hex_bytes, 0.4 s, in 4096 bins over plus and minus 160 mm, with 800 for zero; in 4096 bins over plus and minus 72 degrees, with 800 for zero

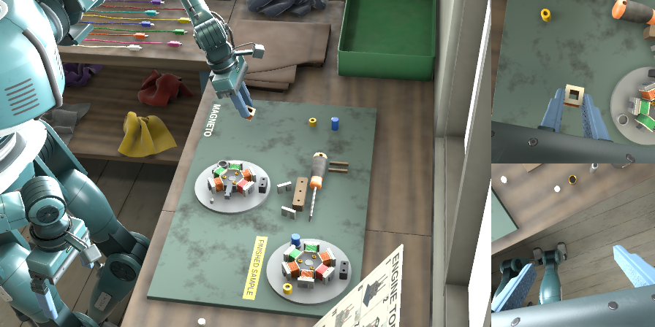R -361 1094 912, 0 100 0, -38 0 -92, 110. L -59 1195 1520, 33 94 -8, -25 1 -97, 24. Base. Camera 1301, -3 67 74, 100 5 0

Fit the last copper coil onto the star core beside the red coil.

800800800800800800000854C837EB79C621A92FF9800800800
